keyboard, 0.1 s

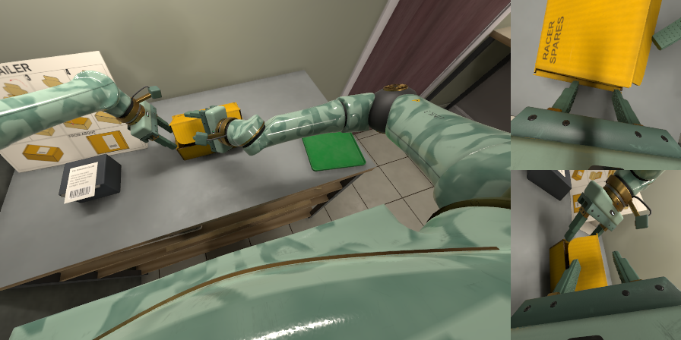R -176 393 353, -82 35 45, -14 -89 44, 60. L -276 466 371, 37 92 12, 31 0 -95, 62. Base. Camera 546, 0 88 47, 100 0 0

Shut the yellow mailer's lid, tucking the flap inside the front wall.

R> a1 f2 w5 x4
